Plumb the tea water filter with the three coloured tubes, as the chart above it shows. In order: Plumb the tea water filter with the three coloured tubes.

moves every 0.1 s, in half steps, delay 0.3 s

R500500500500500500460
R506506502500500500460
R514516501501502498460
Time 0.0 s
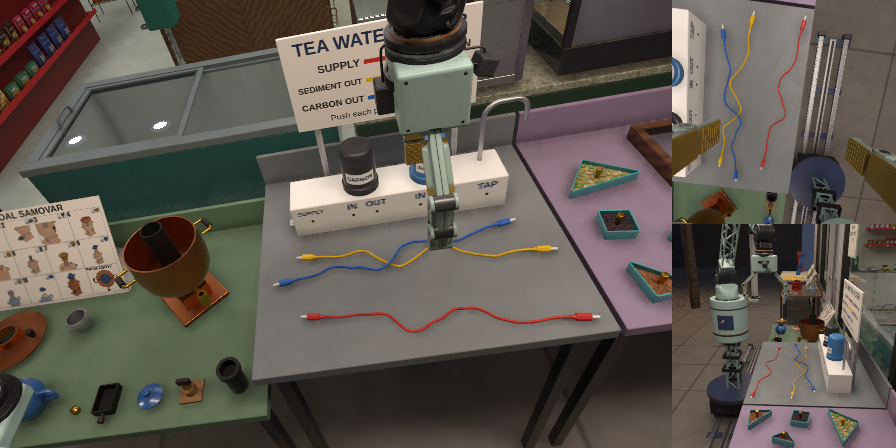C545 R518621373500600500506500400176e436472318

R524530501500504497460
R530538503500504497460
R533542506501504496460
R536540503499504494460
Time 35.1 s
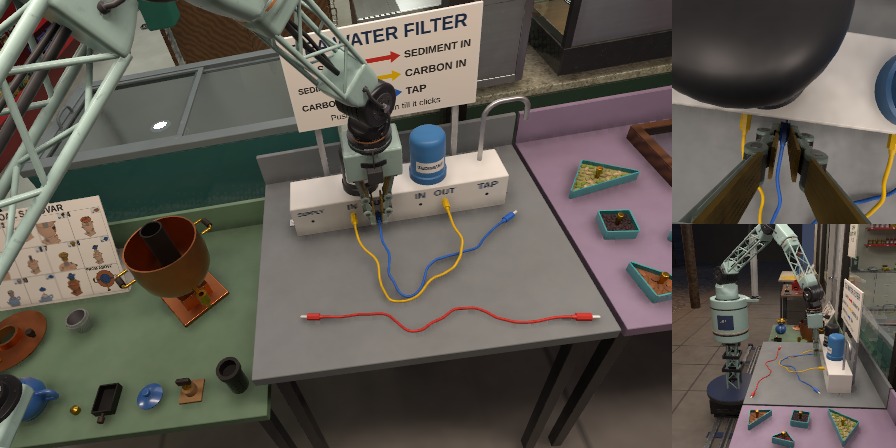C545 R498695444499600510600500507013e449523375

R501502508
R502502501
R500502497
R500502497
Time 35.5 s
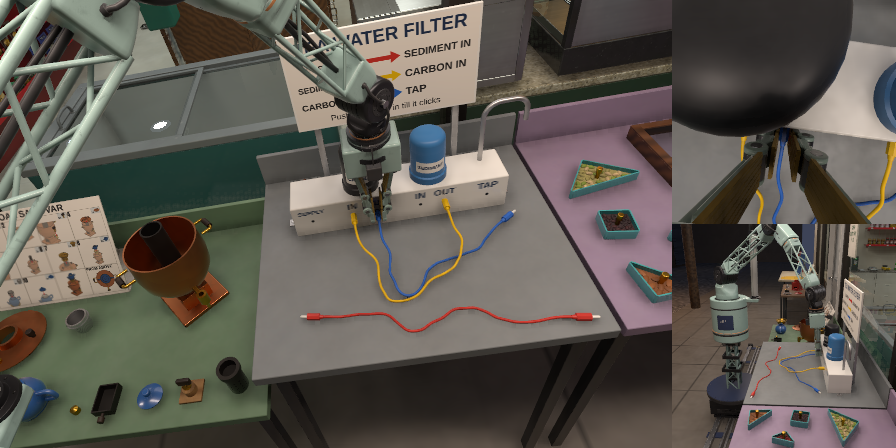C545 R498695445499600510600500507013e448523376

hold
hold
R498502499499500502514
hold
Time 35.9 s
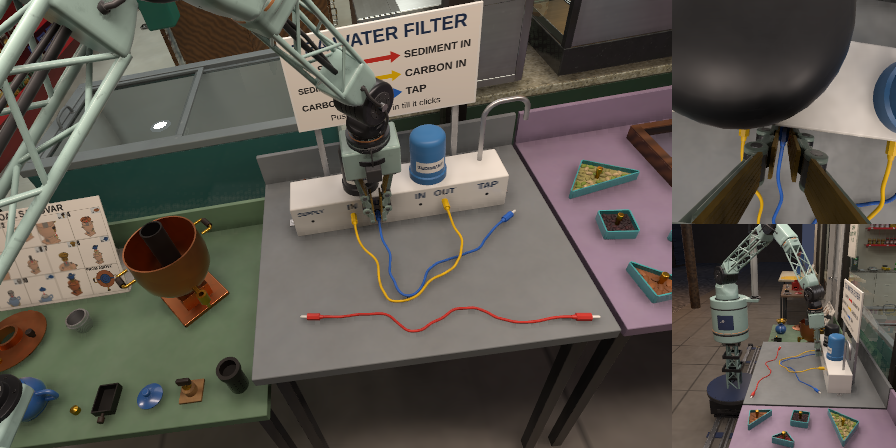C545 R498695445500599511600499507013e448522375

hold
hold
hold
hold
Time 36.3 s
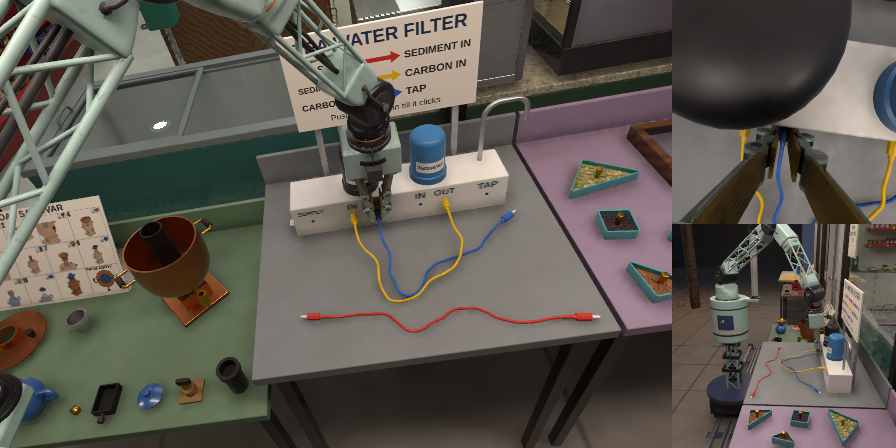C545 R498695445499599511600500507020e449523375

R501492498500502500500
R502480491500508500500
R512462484500518500500
R533450480500528500500
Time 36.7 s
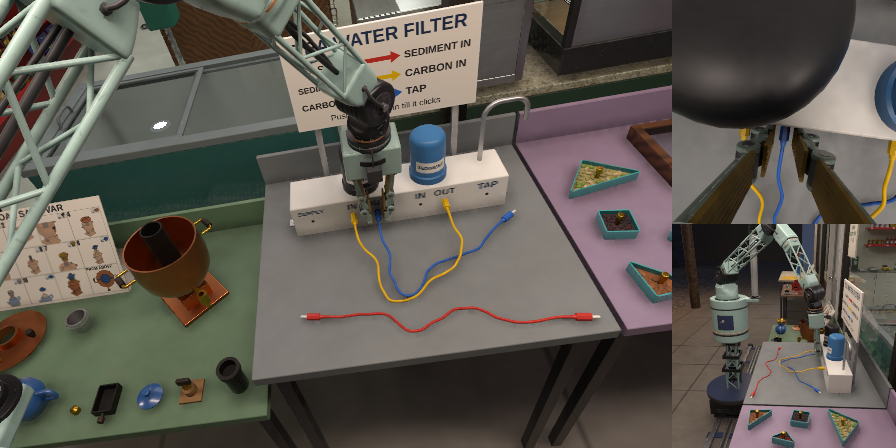C545 R498695445499599510600500506027e448522375

R560456486500532500500
R583478494500534500500
R600500502499534502500
R604506503499534502500
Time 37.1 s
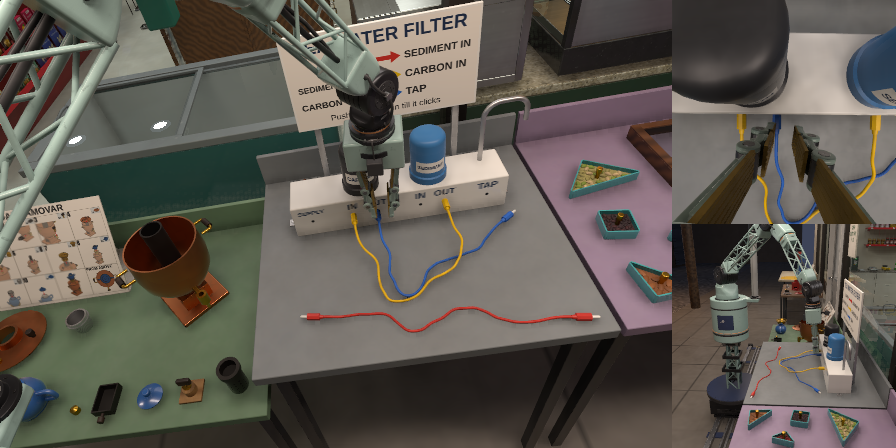C545 R504685441501599511599500488028e449517370

R606504504500534497500
R603504504501534496500
R604506503501534496500
R606506504501534496500
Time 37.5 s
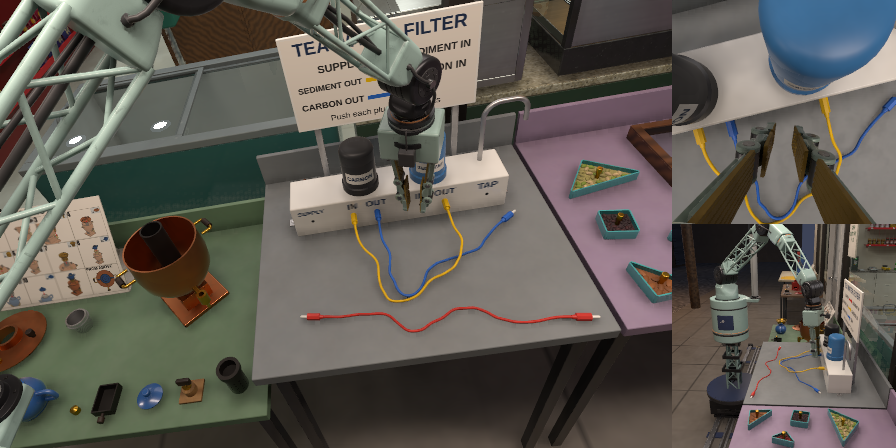C545 R526685441502600509593501464027e460527369

R605508506501534496500
R603516504501534496500
R600526502502534497500
R597538502502534494500
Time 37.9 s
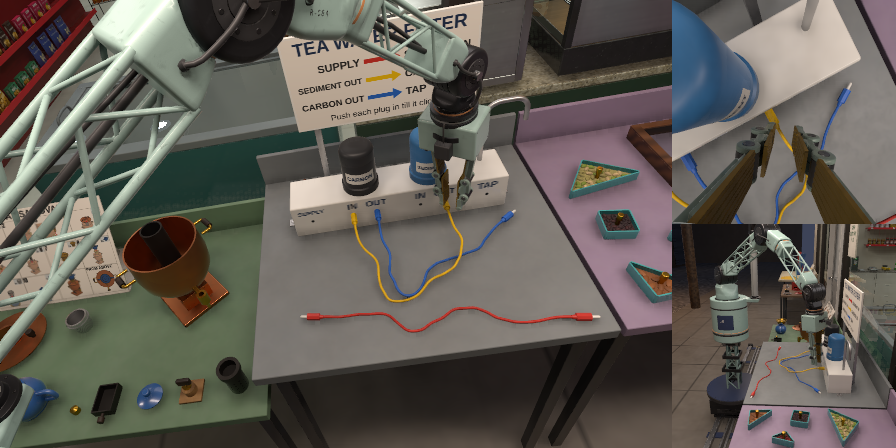C545 R548686442504600507581501442028e470541368

R584542502502534494500
R568544505502534494500
R549536503502528494500
R532526502502518494500
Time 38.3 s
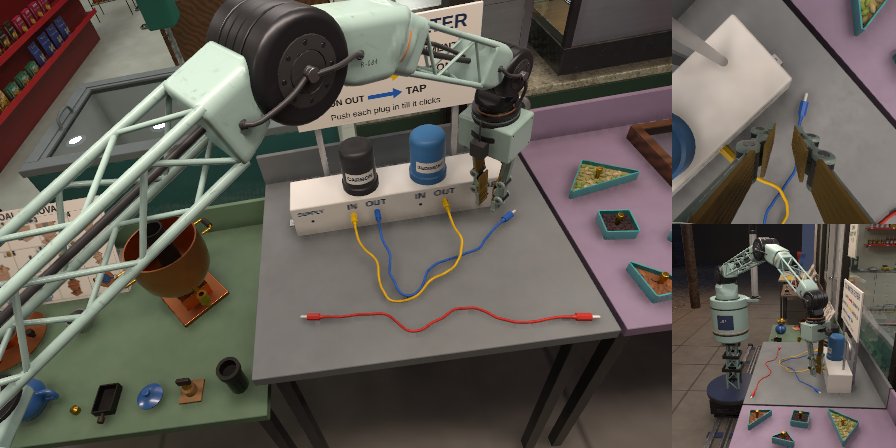C545 R567692442506600506564501423028e480561368

R516512502502510494500
R507504501
R502500501
hold
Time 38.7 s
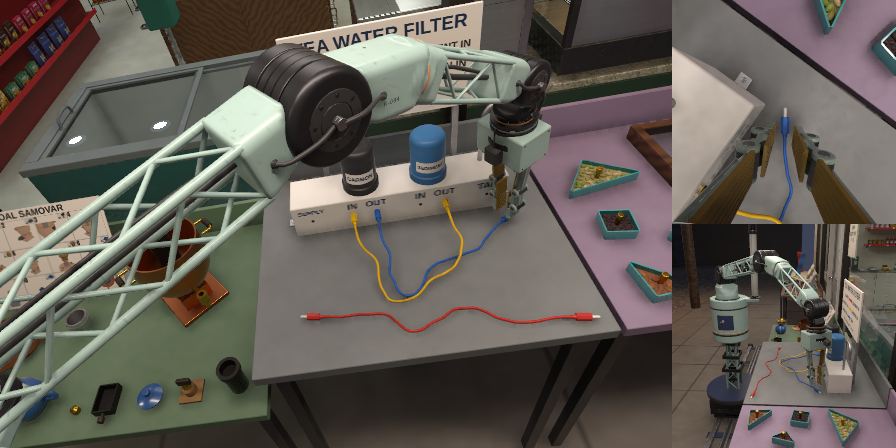C545 R575698443508600505551500414028e483572368

R499500502500500500500
hold
hold
R500510500500496500500
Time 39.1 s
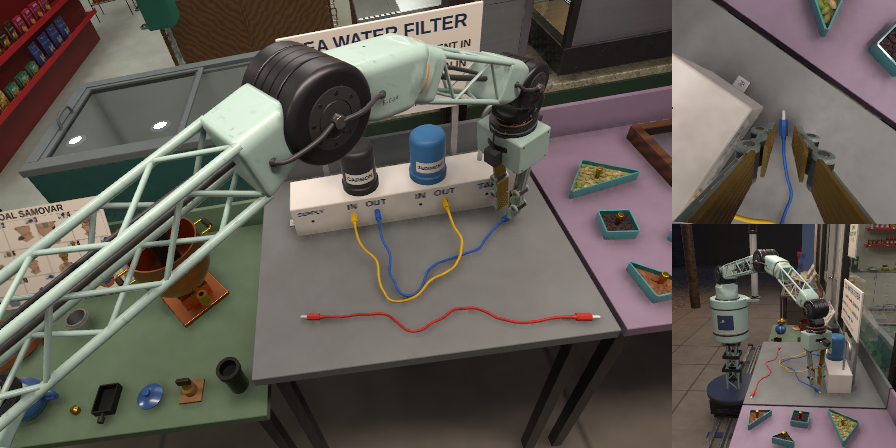C545 R575698443509599505551500414028e482571368

R503518500500492500500
R503528500500486500500
R502530501500484500500
R500526500500486500500
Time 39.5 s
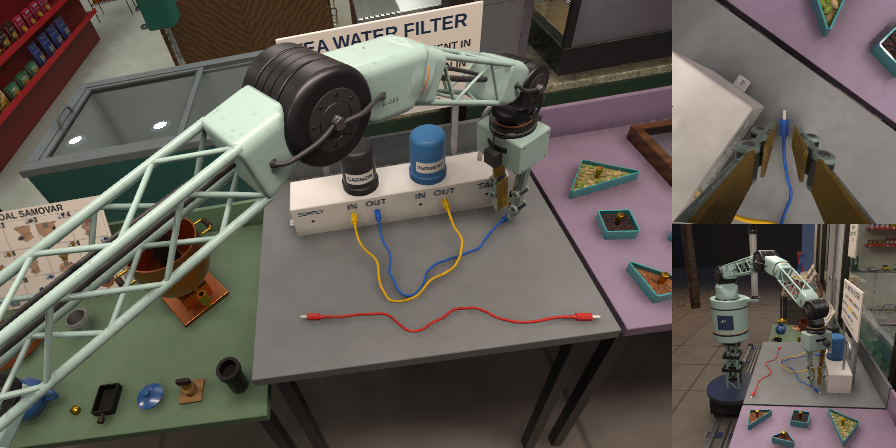C545 R575700443509599505553500415028e483572368

R500520500500492500500
R500508500501496498500
hold
hold
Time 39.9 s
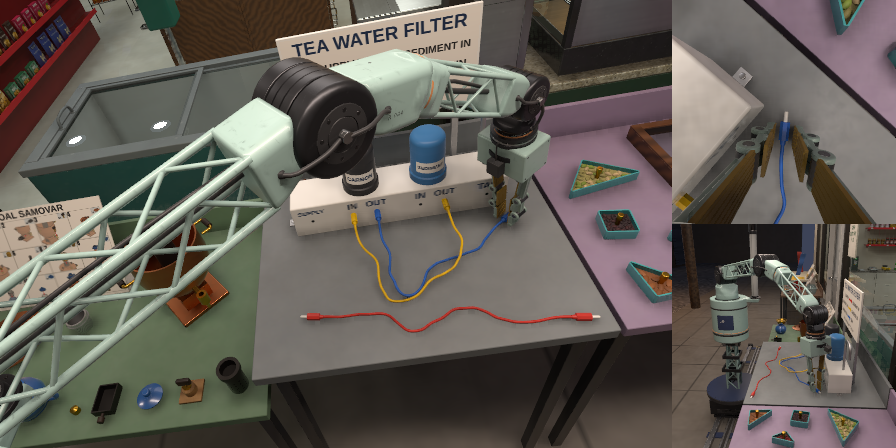C545 R575705443508600506561500421027e484577369

R500500500500500500472
hold
hold
hold
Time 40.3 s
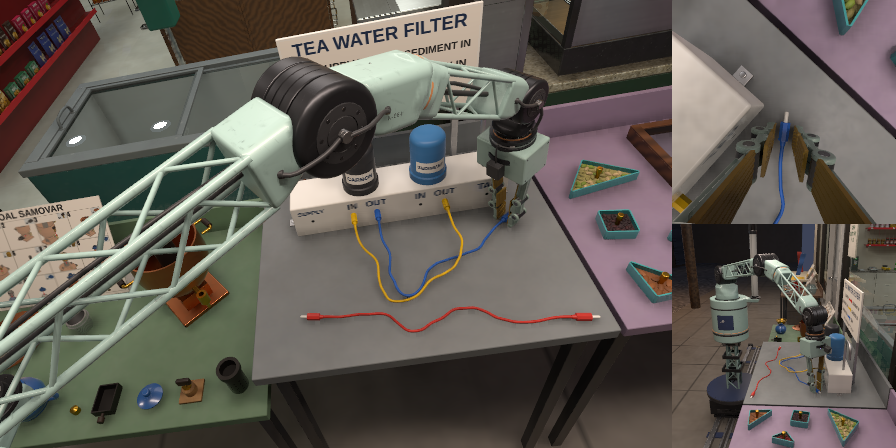C545 R575705443508599506562500422027e484576369

hold
hold
R499498502
R499486502500494500500
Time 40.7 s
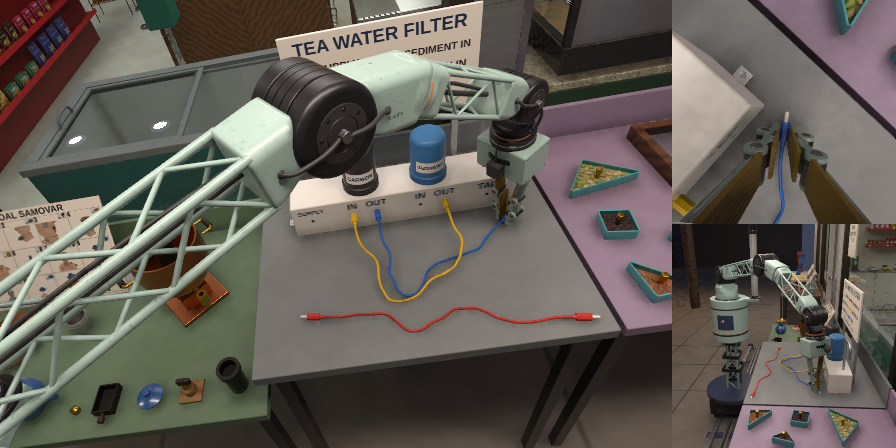C545 R575705443508599506562500422013e484576369

R496470499500486500500
R491458495500474500500
R486458492499466502500
R486466489499462502500
R486480489500460503500
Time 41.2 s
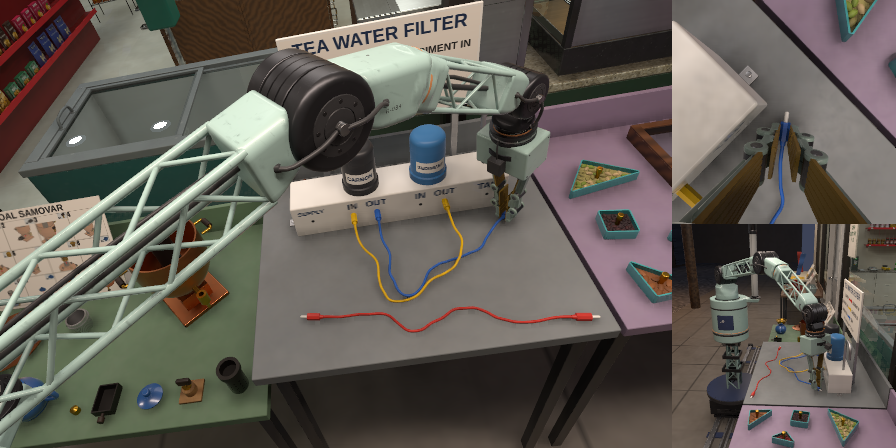C545 R574700443508599507570499428013e483570368

R487492490500460503500
R488498493499462502500
R489498494499462502500
R490496497499462502500
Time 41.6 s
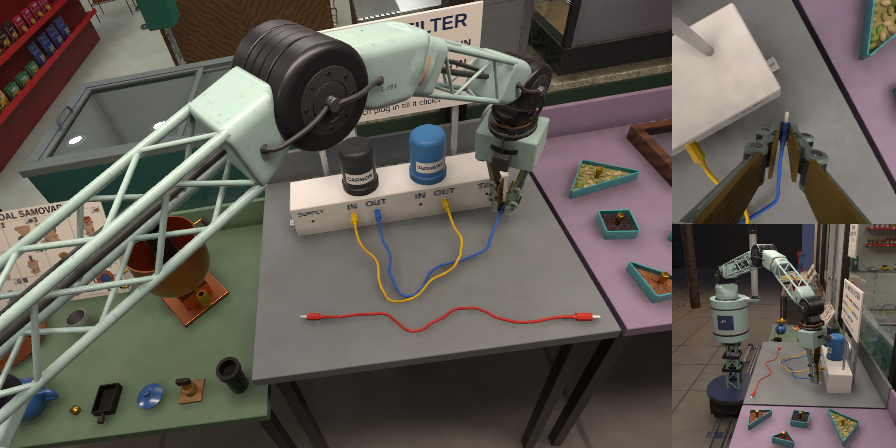C545 R572695441506599509586500449013e482564366

R490496503499462502500
R489500507500462500500
R489502507500462500500
R492502507502464501500
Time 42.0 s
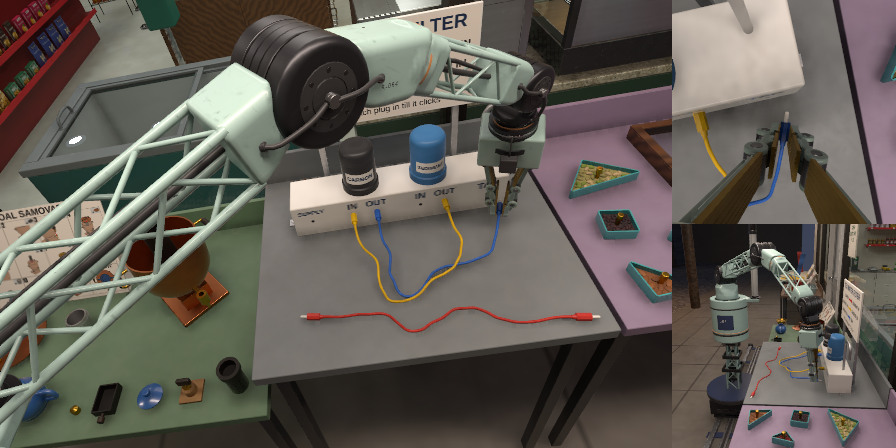C545 R569695440503599510598500478013e483562365

R494500508502472501500
R494502508500484503500
R495500506500494500500
hold
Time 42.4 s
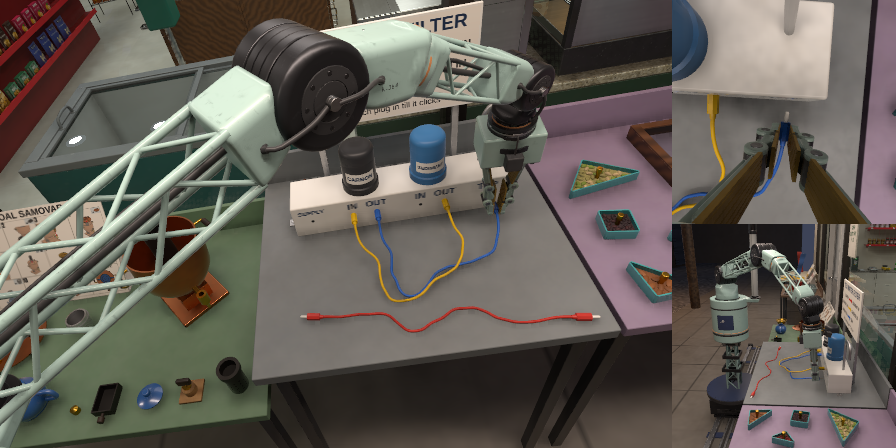C545 R567695442500599511600500504013e483564365

R500500500
hold
hold
hold
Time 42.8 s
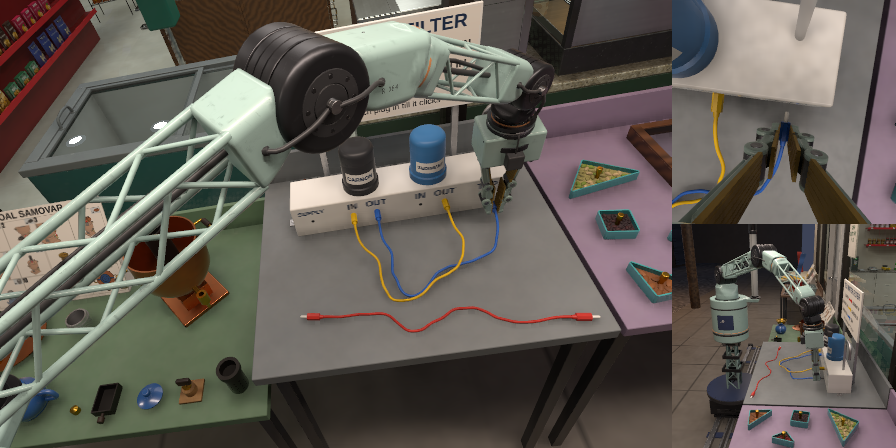C545 R567695442500599511600500507013e483564366

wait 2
R500500500500498500500
R500500503
R500498510
R500498520
R499500524
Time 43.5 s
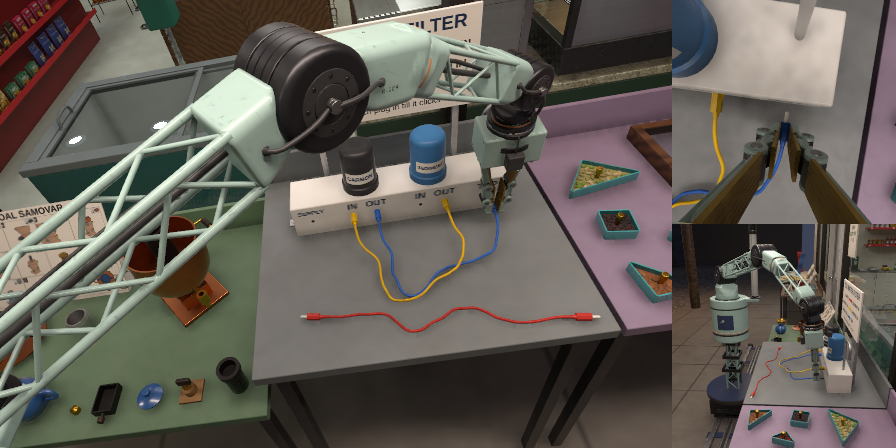C545 R567695442499599511600500507013e483564366

R500500523
R498500522
R498500522
R500500523
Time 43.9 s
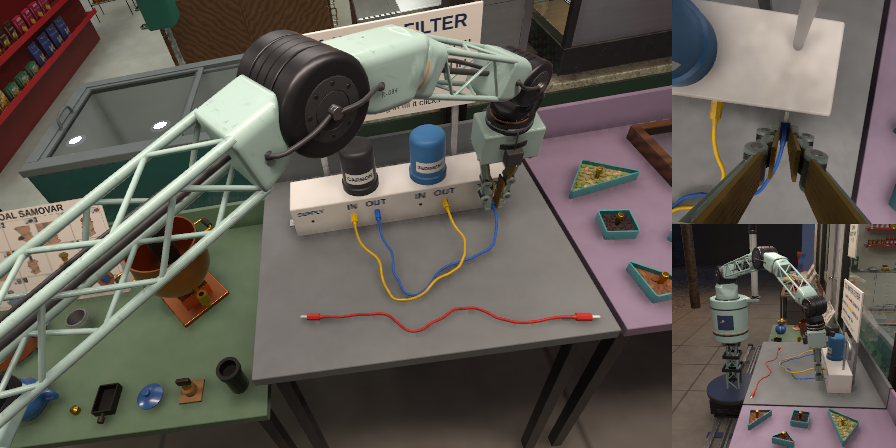C545 R567695446499599510600500507013e482569368

R500500523
R501500521
R500500513
R502500504
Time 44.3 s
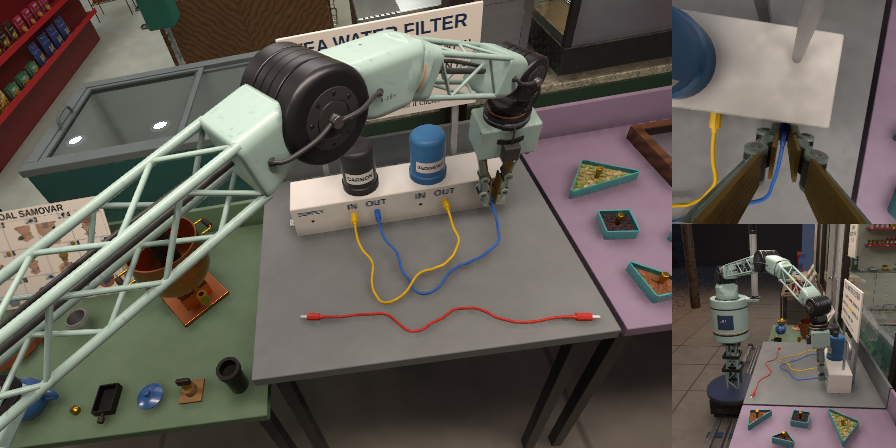C545 R566695449499600509600500508013e482573370

R502500497
R501500496
hold
hold
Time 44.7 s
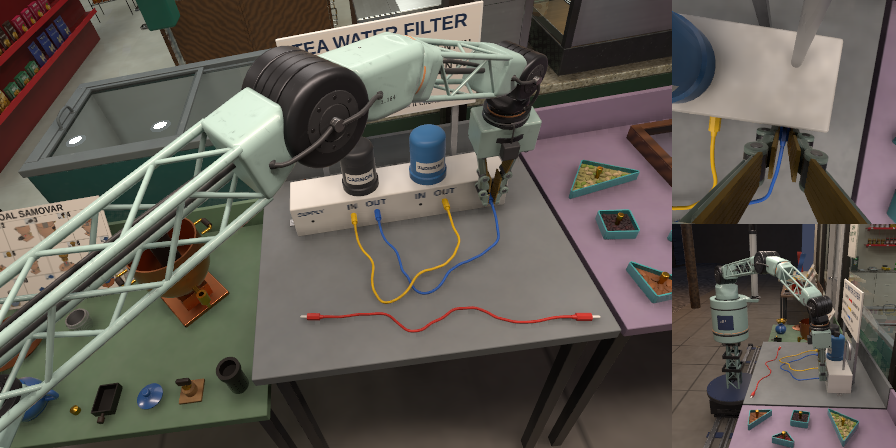C545 R566695450499599510600500508013e482571370

R500498500499500502514
hold
hold
hold
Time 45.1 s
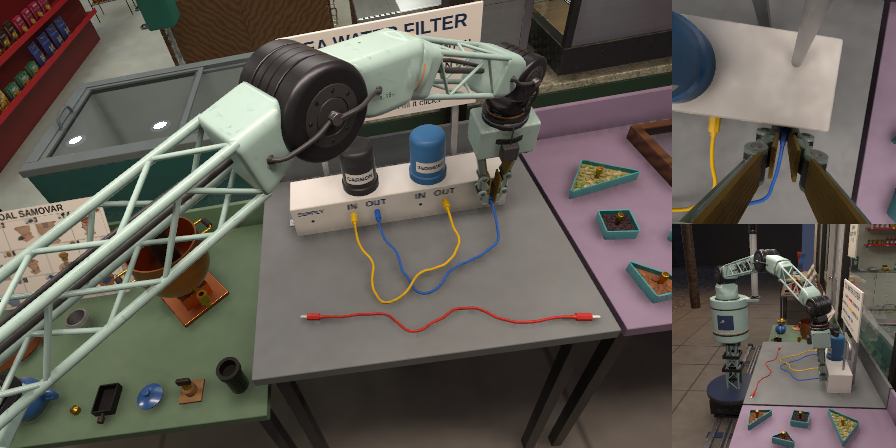C545 R566695450499599510600500507013e482571370

R501498498
R502488494500506500500
R503472487500516500500
R505456471500526500500
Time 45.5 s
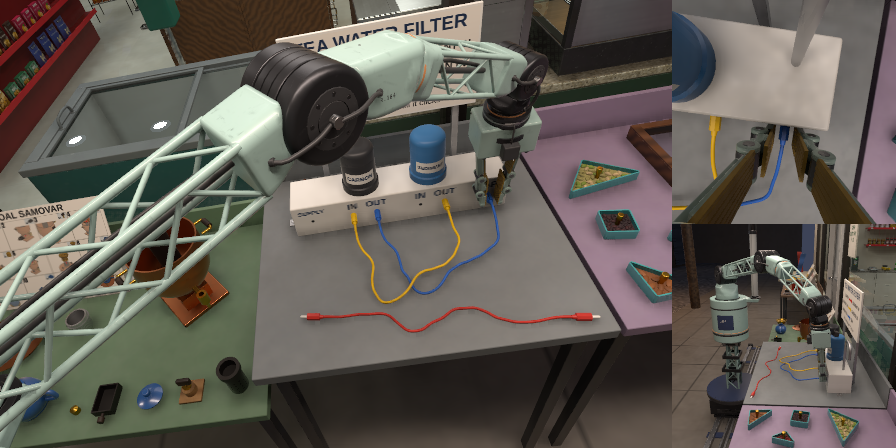C545 R566695450499599510600500507028e482571370

R509452453500534500500
R517464440500540500500
R522486433500540500500
R524500430499540502500
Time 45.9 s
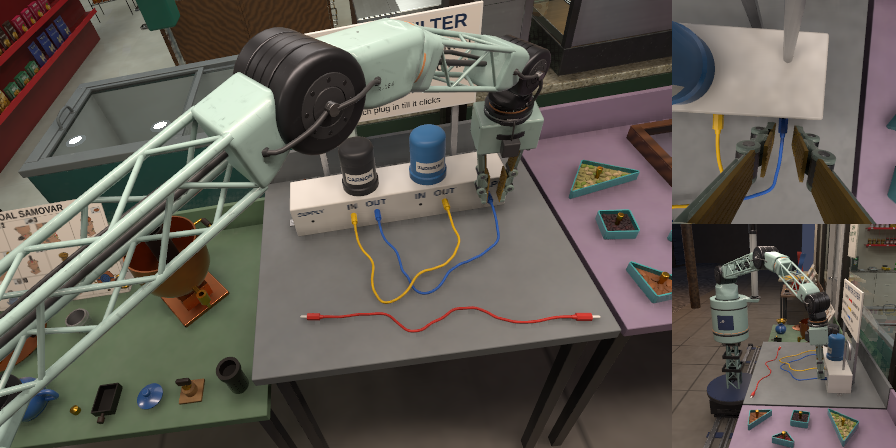C545 R567688445501599510600500493027e481560366

R524500430499540502500
R525500433499538502500
R523502432497538500500
R524502430497540500500
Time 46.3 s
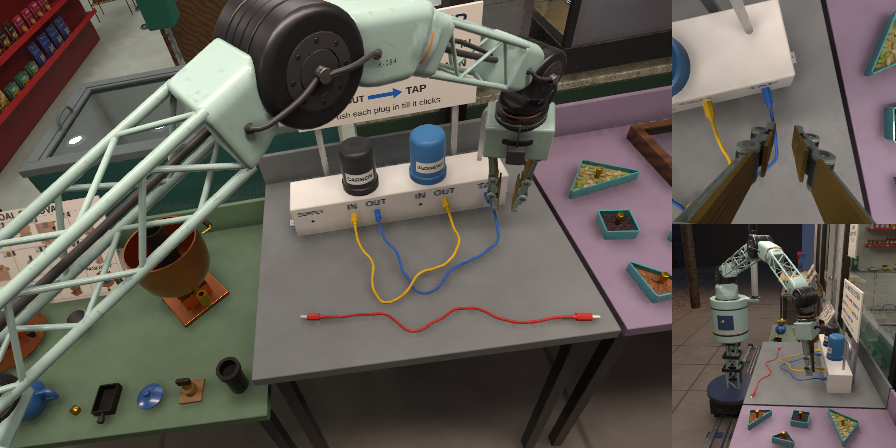C545 R572685431504599511593500464027e483550358

R523500432497540500500
R524500430497540500500
R523504432497538500500
R524500430498538499500
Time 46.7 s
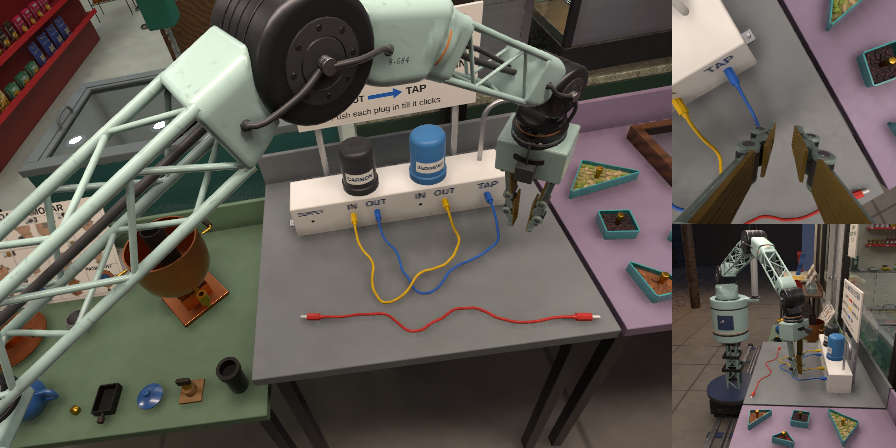C545 R577686417507599509579500438028e486545350

R524500430500540500500
R523504432499540502500
R525508433497538500500
R523514434497538500500
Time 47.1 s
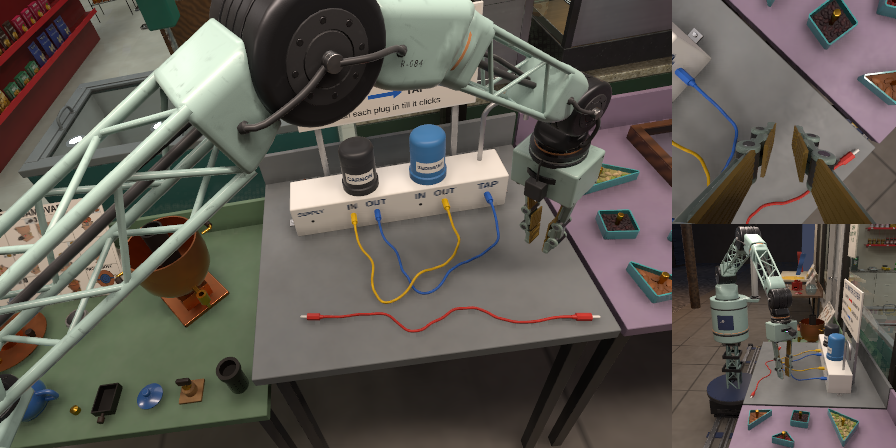C545 R582686402509599507557501418027e488541343

R522518433498540499500
R523528434498540499500
R522532439497540500500
R520534445497540500500
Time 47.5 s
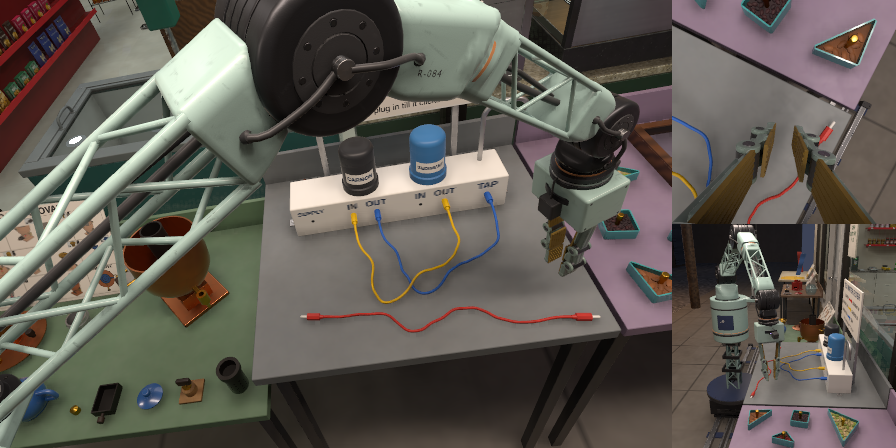C545 R587688387510599504531501405027e492540336

R517532452498538499500
R511524466498526499500
R507518478498516499500
hold
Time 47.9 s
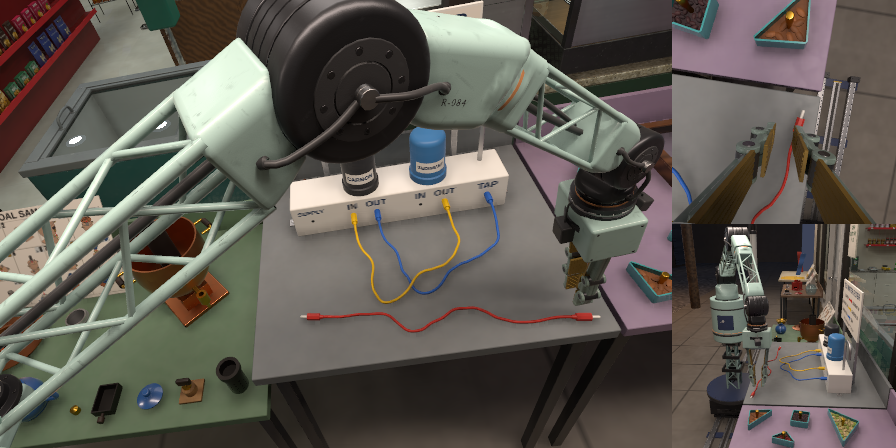C545 R592695375510600501501500400028e496544332

R500502497
R500498500
hold
hold
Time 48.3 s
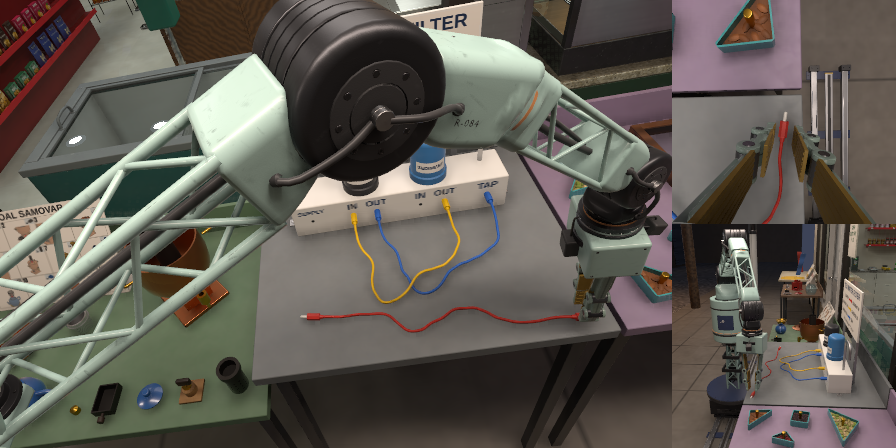C545 R593698371510599499491500400027e497546331

R499508502
R497518500
R497528500
R499530502
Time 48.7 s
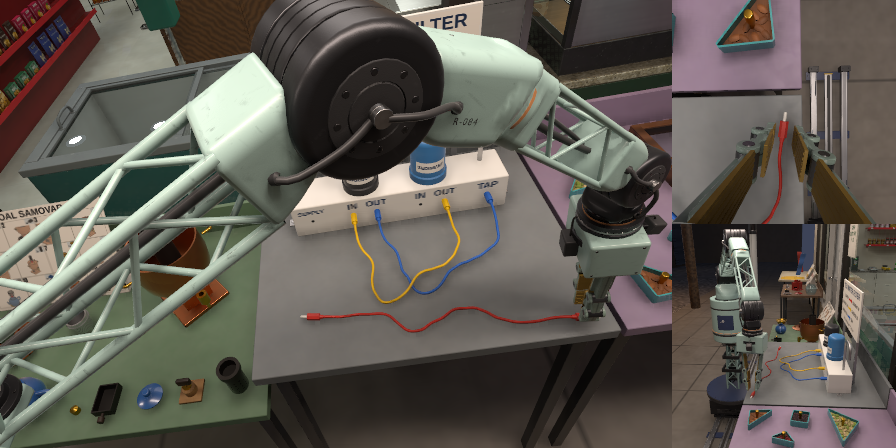C545 R593698371510599499491500400028e497546331

R500524500
R500518500
R500510500
R500504500
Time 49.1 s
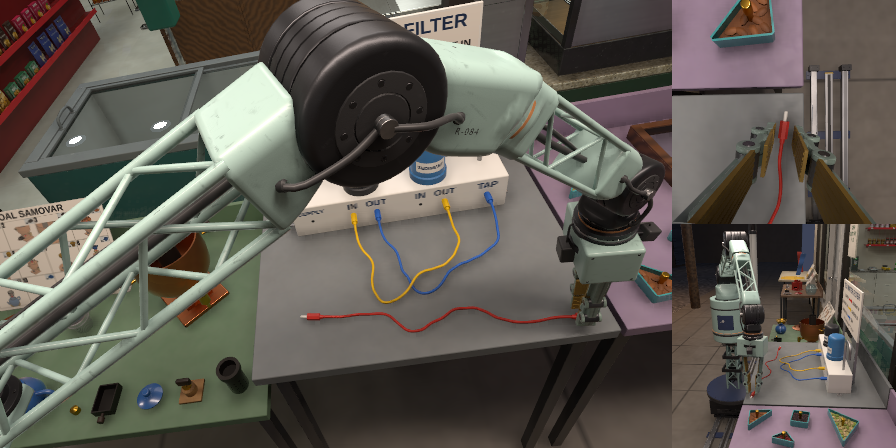C545 R593703371510599499491500400027e498549332

hold
hold
R500500500500500500472
hold
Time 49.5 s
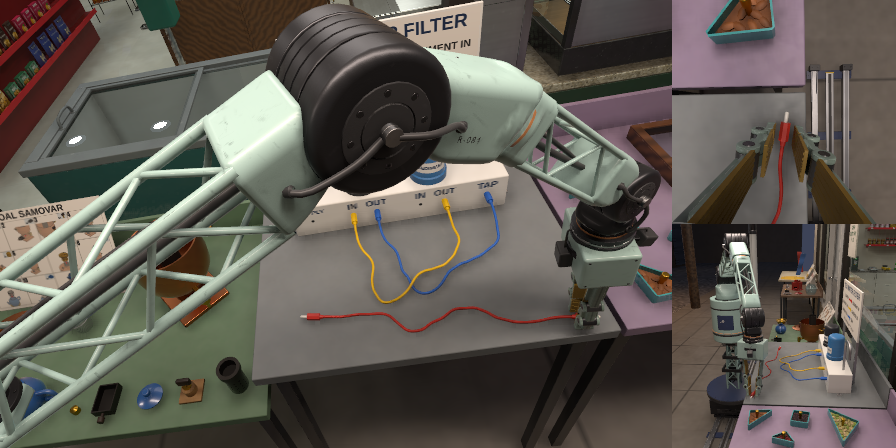C545 R593705371510599499491500400027e498550332

hold
hold
hold
hold
